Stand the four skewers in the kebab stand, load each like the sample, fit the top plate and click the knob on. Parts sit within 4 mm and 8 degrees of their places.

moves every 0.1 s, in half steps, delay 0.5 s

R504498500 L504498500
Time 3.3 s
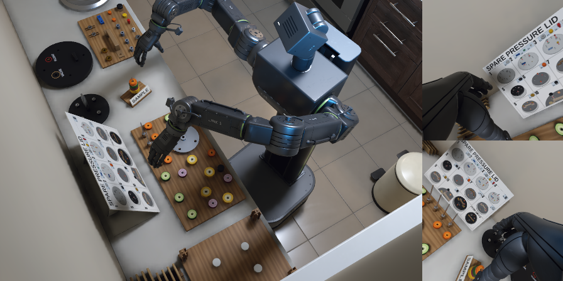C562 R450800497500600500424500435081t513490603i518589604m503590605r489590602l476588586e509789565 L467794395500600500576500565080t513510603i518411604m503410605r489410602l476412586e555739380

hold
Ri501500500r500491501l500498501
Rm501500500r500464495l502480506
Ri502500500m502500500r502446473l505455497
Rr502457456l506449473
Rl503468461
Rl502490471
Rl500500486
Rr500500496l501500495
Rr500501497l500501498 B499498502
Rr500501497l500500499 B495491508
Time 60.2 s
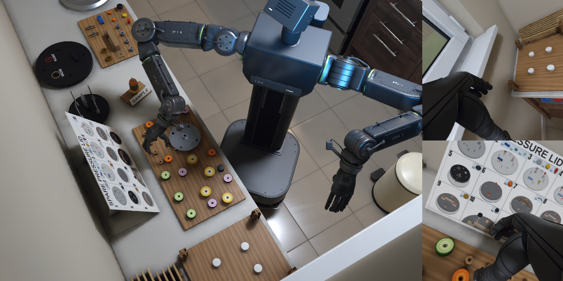C562 R459852423513596475410500456058t512504605i520574606m505574605r491534555l482533550e446790512 L600800361500600500534500594080t513510603i518411604m503410605r489410602l476412586e677758417

R616520408498446500500
R612528410498448500500
R602536419498452500500e537542405
R578544438498464500500
R549546462500476500500
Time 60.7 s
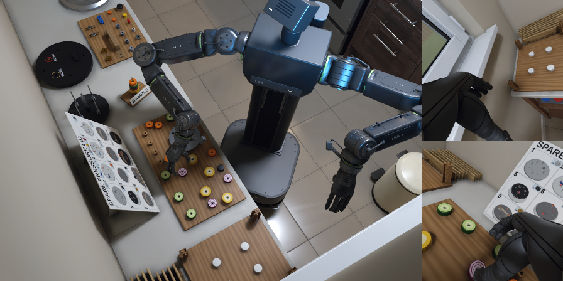C562 R482856405520596481431501427058t512504605i520574606m505574605r491534555l482533550e448803494 L601800361500600500534500594080t513510603i518411604m503410605r489410602l476412586e677758417

R525534482
hold
hold
hold
hold
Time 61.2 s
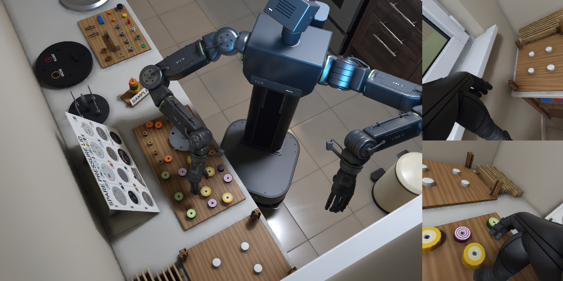C562 R500863391525596488455500411058t512504605i520574606m505574605r491534555l482533550e454811478 L601800361500600500534500594080t513510603i518411604m503410605r489410602l476412586e677759417

hold
hold
hold
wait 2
R498518502t501505500i500496500m500494500
R498536502498500500500t501511500i500490500m500489500
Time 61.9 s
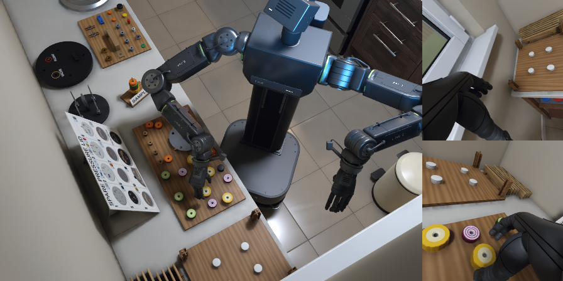C562 R501865390525596489457500410058t512504605i520574606m505574605r491534555l482533550e455812477 L601800361500600500534500594080t513510603i518411604m503410605r489410602l476412586e677759417

R498538502t500511500i500489500m500488500
R498526502t500505500i500496500m500495500
R498512502t500503500i500495500m500497500
Ri500498499
Rt500507499i500496499m500496499r500500498l500500499
Rt500512498i500495499m500494498l501500498
Rr500500498
R500496502t500512498i499493499m500493498r500500498l501500498
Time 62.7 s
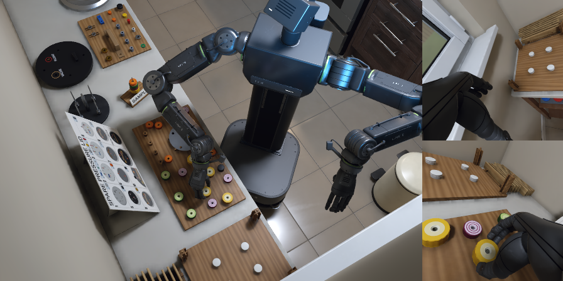C562 R501870390525596488457500410039t513513605i520565606m505564605r491534555l482533550e456815477 L601800361500600500534500594080t513510603i518411604m503410605r489410602l476412586e677759417

R498484504r500500498l501500498
R491468509500502500500r500500498
R468454526500508500500t501508499i500495500m500495499r500500498l500500498
R439446546500514500500r500500498l500500498
R414448566500520500500r500500498
R397454579500522500500t500509498r500501498l500501498
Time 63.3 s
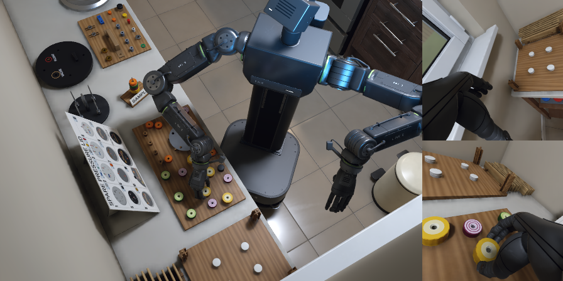C562 R501871390525596488457500410035t513515605i520563605m506562605r491534553l482533547e456815477 L601800361500600500534500594080t513510603i518411604m503410605r489410602l476412586e677759417

R386460586500524500500t500511498i499495499m499494499r500501498e461426605
R382462589500526500500t500512498i499494499
R382462589500526500500t501513498r500501499l500501499
R382462589500526500500m500494498r500501499
R384464588500526500500t501511498i499495499
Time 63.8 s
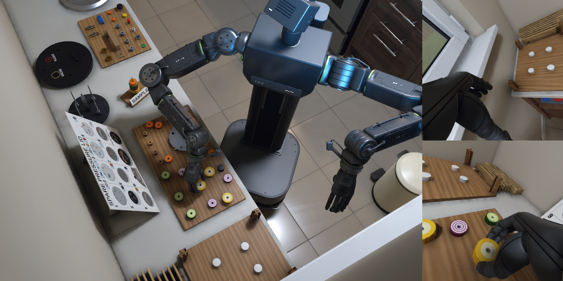C562 R492862397524596486451500413036t513514605i520562606m506562605r492534550l482533545e450807488 L601800361500600500534500594080t513510603i518411604m503410605r489410602l476412586e677759417

R382464591500526500500t501509499i499496499m500495499r500501499
R382464591502526500500t500509499
R382462591502526500500
R382462589500526500500
R382462589500526500500
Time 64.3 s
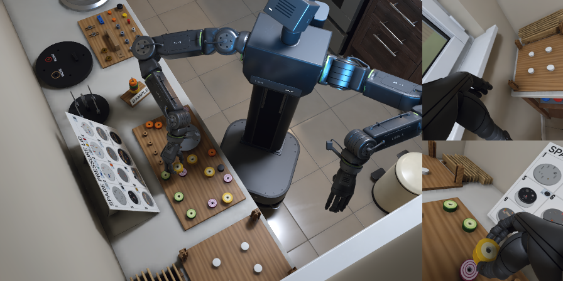C562 R469855413522596482437500423035t513514604i520562606m505562605r492535548l482535543e445792509 L601800361500600500534500594080t513510603i518411604m503410605r489410602l476412586e677758417

R382462589500526500500
R382462591500526500500e530442556
R384462588500526500500e530452550
R382462589500526502500e529454544
R382462589500526502500
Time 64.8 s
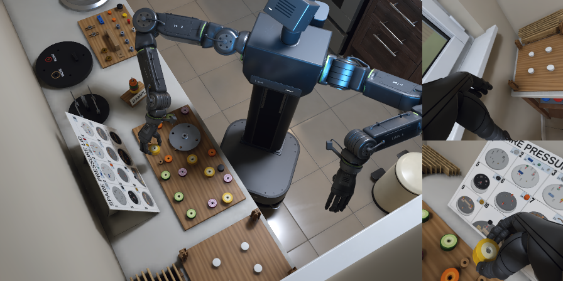C562 R446849430519596479424500435036t513514604i520562605m505562605r492536547l482535543e448776525 L600800361500600500534500594080t513510603i518411604m503410605r489410602l476412586e677758417

R382464589500526502500
R384464588500526500500
R386468588500526500500
R384476588500526500500
R382486589500526502500t500512498i500495499m501494498
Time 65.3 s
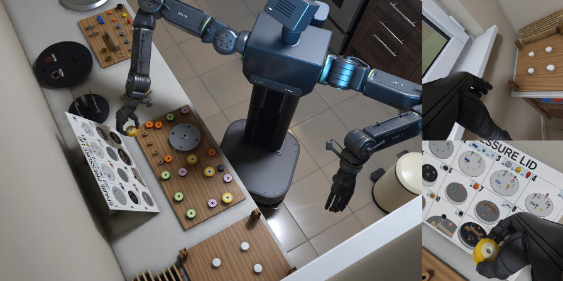C562 R424842446515596476414500448036t513514604i520562605m505562605r492536547l482535543e454766535 L600800362500600500534500594080t513510603i518411604m503410605r489410602l476412586e677758417

R380496591500526502500t500513498i500494499
R380500591500528502500
R380504591500528502500
R380504591502528502500
R382506589502526502500
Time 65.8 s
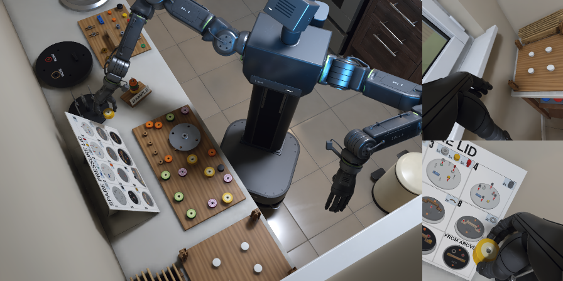C562 R401836463511596474407501463036t513514604i520562605m505562605r492536547l482535543e457760537 L600800362500600500534500594080t513510603i518411604m503410605r489410602l476412586e677758417

R388506586502524500500
R409506571500520500500
R434504553500516500500
R462502531
hold
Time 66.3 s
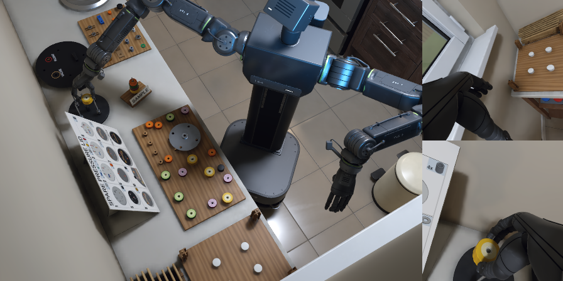C562 R377837479506596472402501480035t513514604i520562605m506562605r492536547l482535543e454766535 L600800362500600500534500594080t513510603i518411604m503410605r489410602l476412586e677758417

Rt501511498i499496499
R500498504500502502500t501509499i499497500m500495499
hold
hold
Ri499496499
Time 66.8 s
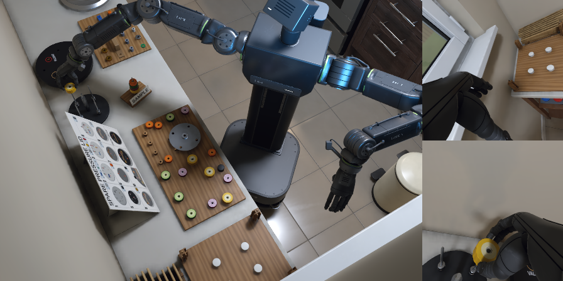C562 R362838491503596472400501491035t513514604i520562605m506562605r492536547l482535543e451773531 L600800362500600500534500594080t513510603i518411604m503410605r489410602l476412586e677758417

hold
hold
hold
R504496502
hold
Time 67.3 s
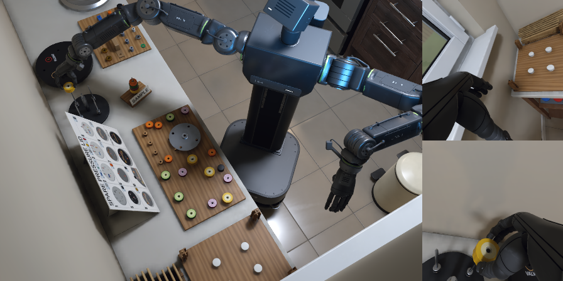C562 R362838491502596472400500492036t513514604i520562606m506562605r492536547l482535543e451773531 L600800362500600500534500594080t513510603i518411604m503410605r489410602l476412586e677758417

hold
R504498500
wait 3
R502508500
R500520498
R500534498502500500500
R500544498
R500562500
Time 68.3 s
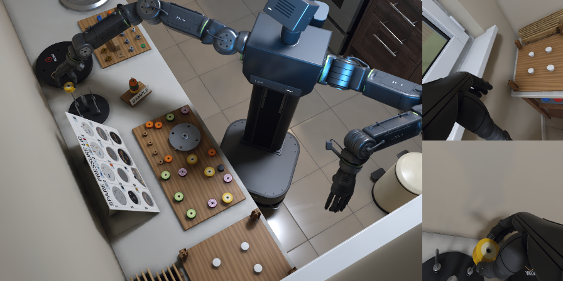C562 R362838491502596472400500493036t513514604i520562605m506562605r492536547l482535543e451773531 L600800362500600500534500594080t513510603i518411604m503410605r489410602l476412586e677758417

R502580502
R502594502
R502596502
R502582502t501511498i500495499m499494498
R502562502t501513498
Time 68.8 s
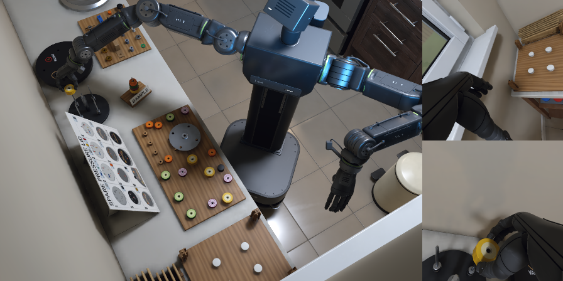C562 R361843490503596472400501493036t513514604i520562605m506562605r492536547l482535543e449776528 L600800362500600500534500594080t513510603i518411604m503410605r489410602l476412586e677758417

R502538502500500502500m499493498
Rt500509499i499497500m500495499
hold
hold
Rt500510498i499495499m500495498
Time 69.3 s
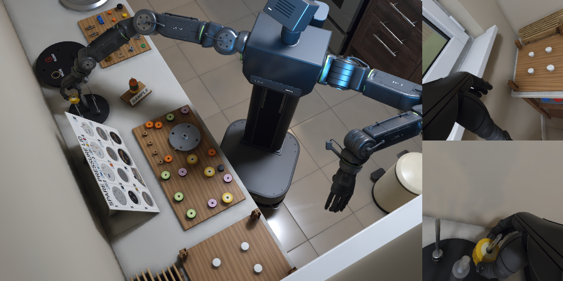C562 R361860490503596472400501492035t513514604i520562605m505562605r492536547l482535543e447784522 L600800362500600500534500594080t513510603i518411604m503410605r489410602l476412586e677758417

Rt500512498m500494498
Rt500509499i500496500m500495499
Rt500503500i500499500m500499500
R502496502t500499500i500501500m500501500
R502482502t500499500i500502500m500502500
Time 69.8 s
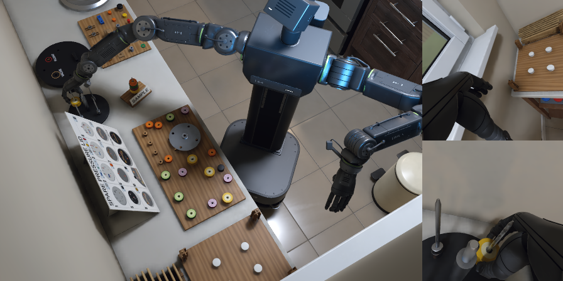C562 R362864490502596472400500492035t514514604i520562605m505562605r492536547l482535543e447786520 L601800361500600500534500594080t513510603i518411604m503410605r489410602l476412586e677758417

R502462500t500498500i500502500m500502500
R502426500t500498500i500503500m500502500
R506394498t500495500i500506500m500507500r500499501l500500501
R512380495500498500500t499492500i500509500m500510500r500500503l501498502
R519386491500496500500t499494500r500499503l500498504
R535414479500492500500r500497504l500499503
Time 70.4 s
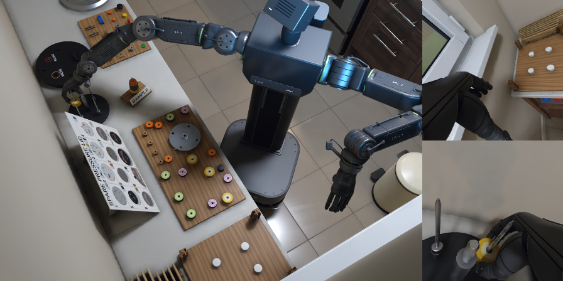C562 R361863491502596473400500492039t514512604i520564605m505564605r492536547l482535543e447785521 L600800361500600500534500594080t513510603i518411604m503410605r489410602l476412586e677758417

R550442468500488500500r500499504
R575462451498482500500r500499504l500500501e525456540
R598472437498478500500r500501503l500500501e527452538
R617476426498474500500r500500502l500500501e529450536
R627478419500472500500l501500501e526450528
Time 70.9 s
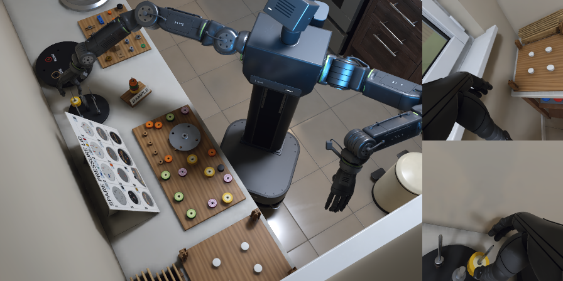C562 R363845490503596473400500491056t513505605i520573606m505573605r492535550l482533546e450774530 L600799362500600500534500594080t513510603i518411604m503410605r489410602l476412586e677758417

R630480417500472498500l501500501e522458521
R632482414500472498500l500500501
R632490414498472498500l500500501
R632496414498470498500l500500502
R632506414498470498500
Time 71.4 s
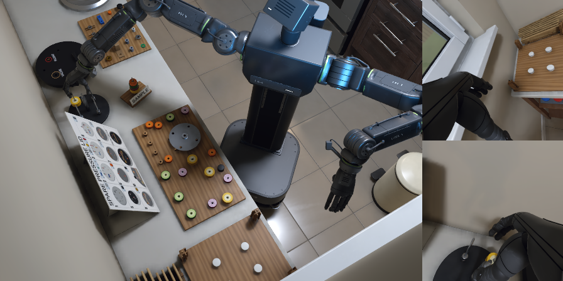C562 R378838479505596473402500479057t513504604i520574606m505574605r492534555l482533548e455765537 L600800362500600500534500594080t513510603i518411604m503410605r489410602l476412586e677758417

R632512414498470498500
R630518417500472498500
R630522417500472498500
R628524417500472500500
R628526417498472500500
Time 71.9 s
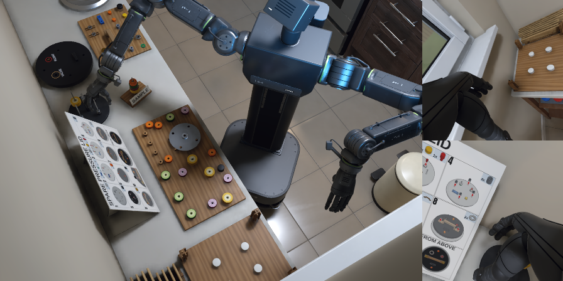C562 R403835463510596475408500462057t513504604i520574606m505574605r492534555l482533550e458760539 L600800361500600500534500594080t513510603i518411604m503410605r489410602l476412586e677758417

R628524417498472500500
R628524417498472498500
R626524417500472498500
R626526417500472498500
R626526417500472500500
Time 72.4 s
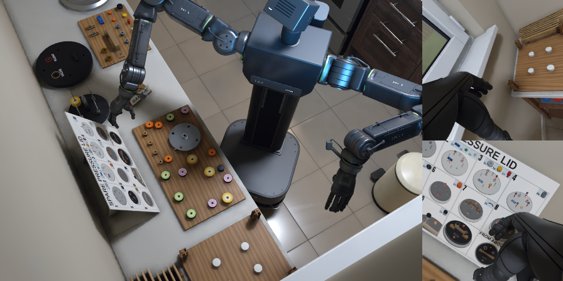C562 R427840447515596478416500446057t513504604i520574606m505574605r492534555l482533550e454766535 L600800361500600500534500594080t513510603i518411604m503410605r489410602l476412586e677758417

R628524417498472500500
R629524419498472500500
R629524419498472500500
R627524419500472500500e496588390
R626524417500472500500e504584383
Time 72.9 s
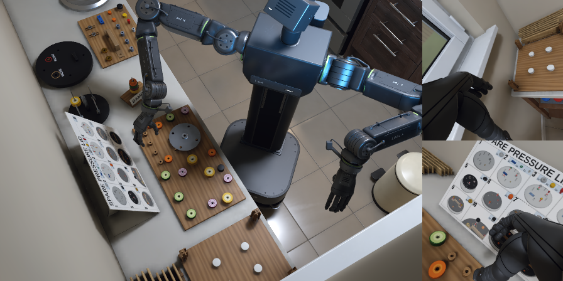C562 R451845431519596481427501431057t513504604i520574606m505574605r492534555l482533550e448778524 L600800361500600500534500594080t513510603i518411604m503410605r489410602l476412586e677758417

R626524417500472500500e513580379
R628524417498472500500e523576378
R628524417498472500500e533572377
R628524417498472500500e543566377
R629526419500472500500
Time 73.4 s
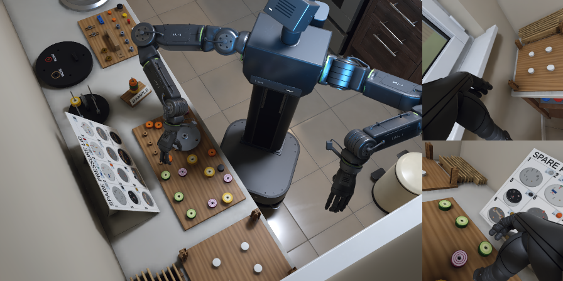C562 R476850415522596484441500419057t513504604i520574606m505574605r492534555l482533550e445794505 L601800361500600500534500594080t513510603i518411604m503410605r489410602l476412586e677758417

R627526419500472500500
R621534423500474500500
R607542430498476498500
R581546448
R550546470498490498500
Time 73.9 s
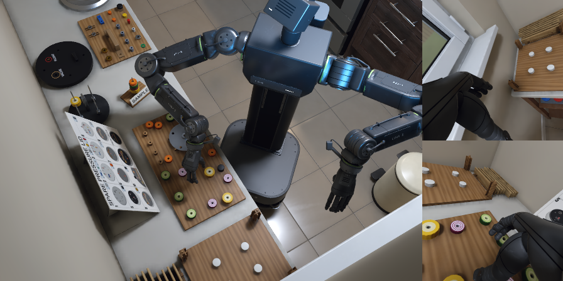C562 R500855398525596489457500410057t513504604i520574606m505574605r492534555l482533550e452808481 L601800361500600500534500594080t513510603i518411604m503410605r489410602l476412586e677758417

R525534486498494500500
hold
hold
hold
hold
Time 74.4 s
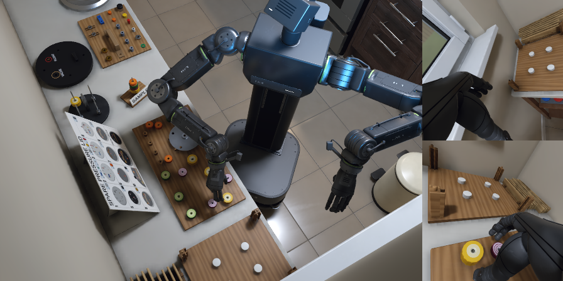C562 R521862385527596493472501404057t513504604i520574606m505574605r492534555l482533550e463817465 L601800361500600500534500594080t513510603i518411604m503410605r489410602l476412586e677758417

R498500502
R498502502t500503500i500498500m500497500e498494496
R498518502t500509500i500492500m500492500
R498532502500502500500t500512500i500489500m500488500
R498534502t500502500i500499500m500499500
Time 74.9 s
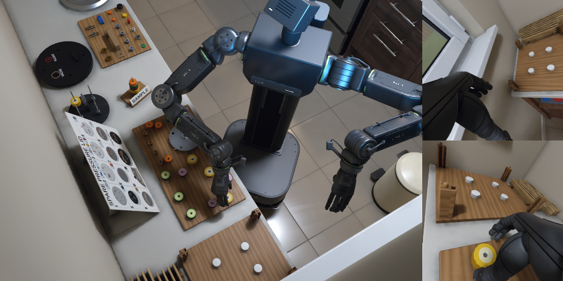C562 R523866384527596493474500404057t513504604i520574606m505574605r492534555l482533550e464818465 L601800361500600500534500594080t513510603i518411604m503410605r489410602l476412586e677758417

R498524502t500507499i500498499m500497499r500500499l500500499
R498512502t500502500i500496500m500496500r500500501l501500500
Rt500504500i500495500m500495500
Rt500501500i499500500m500501500r500500501
R500496502t500507499i500500499m500500499r500500499l500500499
R496484504t501511498i500498499m500497499r500500497l500500498
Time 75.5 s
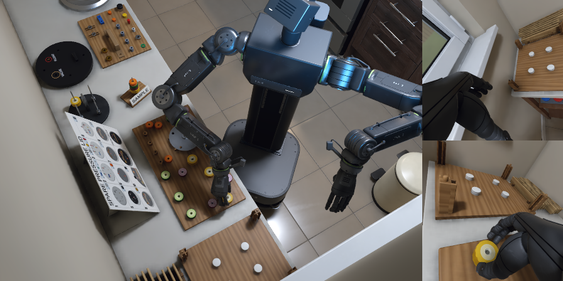C562 R522870384527596493473500404042t513512605i520567606m505566605r492534555l482533550e465820465 L601800361500600500534500594080t513510603i518411604m503410605r489410602l476412586e677759417

R489468511500502500500t501511498i500495499m500495499
R464456531500512500500t501511499i499494500m500493499r500500497l500500498
R436452555500522500500l500500498
R407458577500530500500i499494500r500500498e442466582
R390464592500536500500t500511498r500500498l500500498e437458601
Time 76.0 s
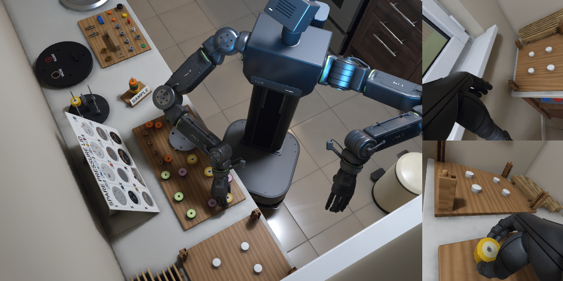C562 R522871384527596493473500404037t513516604i520565605m505565605r492534555l483533550e465820465 L601800361500600500534500594080t513510603i518411604m503410605r489410602l476412586e677759417

R381472599500538500500e438450613
R379474603500540500500r500500498l500501498
R377476603500542500500
R377476603500542500500r500501498l500501498
R377476603502542500500
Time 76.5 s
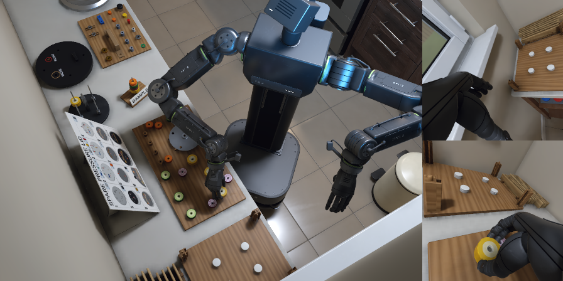C562 R513863391526596489462500407035t513516605i520564605m505564605r492534551l482533547e457815475 L601800361500600500534500594080t513510603i518411604m503410605r489410602l476412586e677759417

R379476605502542500500
R379474605502542500500
R377474605500540500500r499501499l500501499
R377474603500540500500
R379476603500540500500
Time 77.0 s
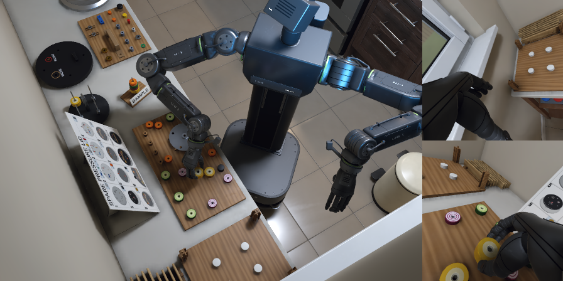C562 R489859410522596483439500421035t512516605i520564606m505564605r492534549l482534544e448803498 L601800361500600500534500594080t513510603i518411604m503410605r489410602l476412586e677758417

R379474601502542500500
R379476601502542502500e527406576
R379474601502542502500e533414570
R379474603500542502500
R379474603500542500500
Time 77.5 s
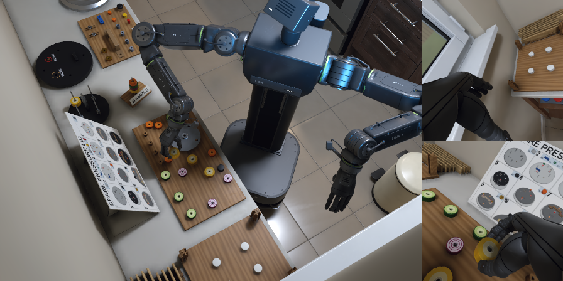C562 R466854429517596477420500440035t512516605i520564606m505564605r491535547l482535543e447784519 L601800362500600500534500594080t513510603i518411604m503410605r489410602l476412586e677758417

R379474603500542500500
R381476601500542500500
R379474601500540502500
R379474601500540502500
R379474603502540502500
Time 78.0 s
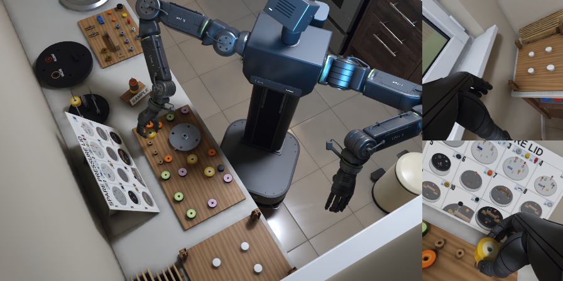C562 R442850448511596474407500463035t512516605i520564606m505564605r491535547l482535543e453767533 L600800361500600500534500594080t513510603i518411604m503410605r489410602l476412586e677758417

R381474601502542500500
R381474601500542500500
R381474599500542500500
R381474601500542502500
R381474599500540502500
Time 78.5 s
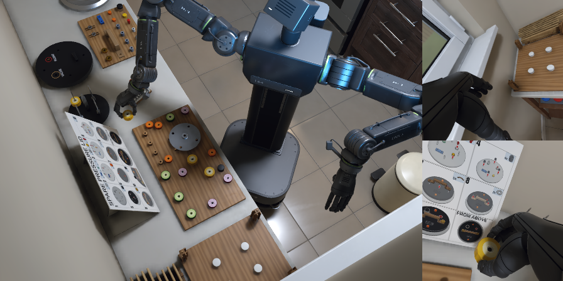C562 R418845467503596472401501490035t512516605i520564606m505564605r491535547l482535543e459757539 L600800361500600500534500594080t513510603i518411604m503410605r489410602l476412586e677758417

R386474594502538502500
R407478579502532502500
R430484559502526502500
R458490535500516502500
hold
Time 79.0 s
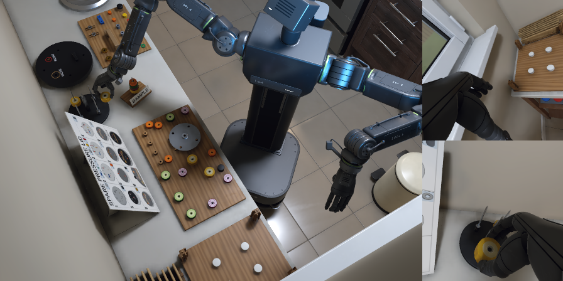C562 R395841486496596472401501517035t512516605i520564606m505564605r491535547l482535543e460753539 L600800362500600500534500594080t513510603i518411604m503410605r489410602l476412586e677758417

R495496508
hold
hold
hold
R502510498
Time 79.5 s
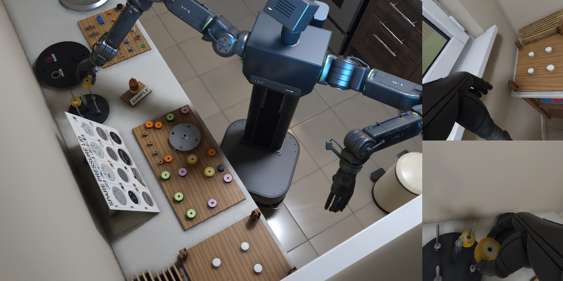C562 R379838498491596474406501534035t512516605i520564606m505564605r491535547l482535543e458754536 L600800362500600500534500594080t513510603i518411604m503410605r489410602l476412586e677758417

R504520494
R504534494
R504544496
R502562500
R502580500
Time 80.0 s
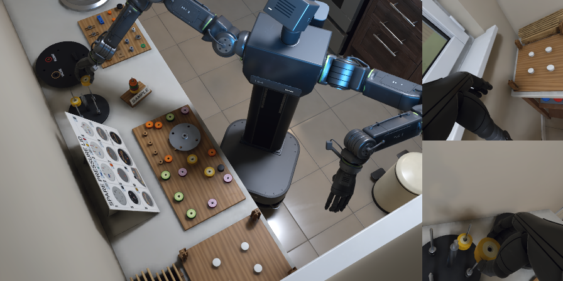C562 R379838499490596474406500535035t512516605i520564606m505564605r491535547l482535543e458754536 L600800362500600500534500594080t513510603i518411604m503410605r489410602l476412586e677758417

R502594502t502511498r500501500
R502600502
R502586502
R504566500
R504540500
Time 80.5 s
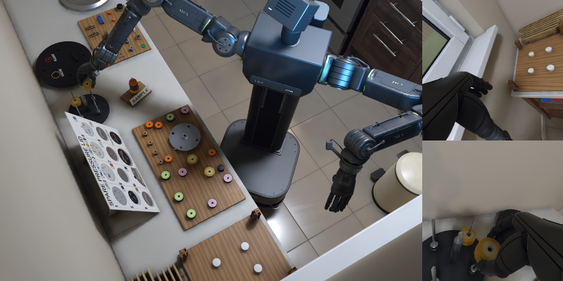C562 R379847498491596474406500535035t512516605i520564606m505564605r491535547l482535543e455760534 L600800362500600500534500594080t513510603i518411604m503410605r489410602l476412586e677758417

hold
hold
R502500502
Rt499511498
hold
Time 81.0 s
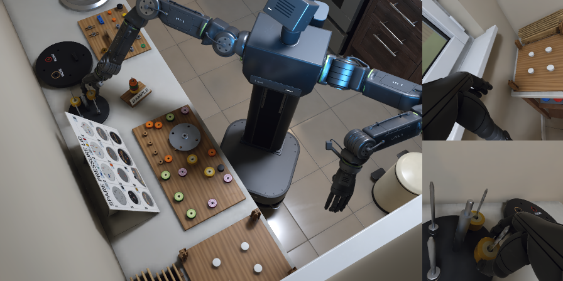C562 R379863498491596474406500535035t513516605i520564606m505564605r491536547l482535543e451770531 L600800362500600500534500594080t513510603i518411604m503410605r489410602l476412586e677758417

Rt499509498i500496499m500496499
Rt500503500i500499500m500499500
R502496502t501500500i500501500m500501500
R502480502t501499500i500501500m500501500
R502458500t500498500i500502500m500502500
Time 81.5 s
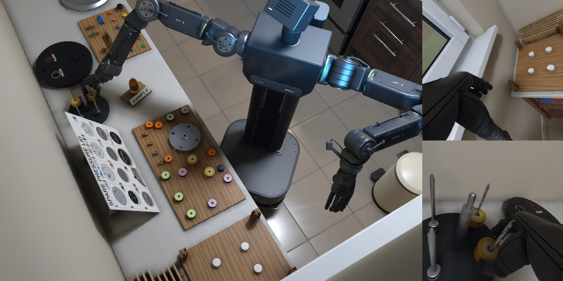C562 R379864498490596474406500535035t513516605i520564606m505564605r491536547l482535543e451770531 L600800361500600500534500594080t513510603i518411604m503410605r489410602l476412586e677758417

R508422497500498500500t500498500i500503500m500502500
R514390493502494500500t500494500i500505500m500505500r500499501l500499501
R525376486502488500500t499490500i500508500m500509500r500500503
R535382479502484500500t499492500m500506500r500498505l500498504
R548414469502478498500r500499503l500499503
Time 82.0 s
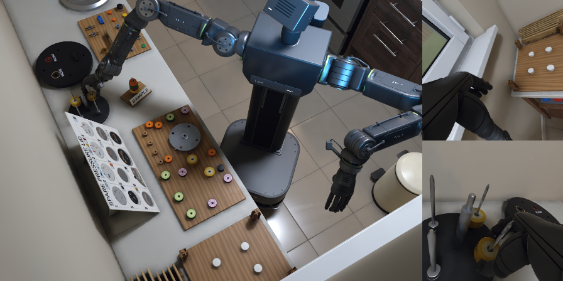C562 R379862498490596474406500535039t514514605i520565605m505566605r491536547l482535543e451769531 L600800362500600500534500594080t513510603i518411604m503410605r489410602l476412586e677758417

R561450460504472498500r500498503l501499505
R580482446506462498500r500499503
R598504435506454498500l501500503
R609514426508450499500
R615520424508446499500r500500501l500500501
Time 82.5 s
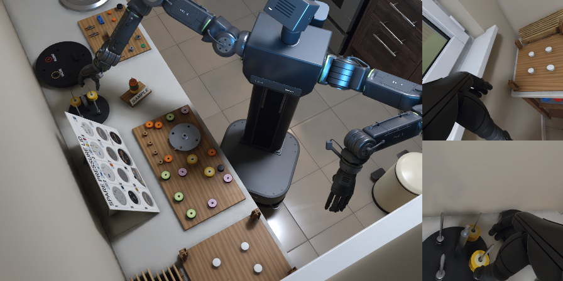C562 R383842495492596475404500529056t513505605i520574606m505574605r491534551l481533546e458755536 L600800362500600500534500594080t513510603i518411604m503410605r489410602l476412586e677758417

R619522423508446499500r500500501
R619524421508444499500
R619524421506446500500
R619524421506446502500
R619524421506446502500
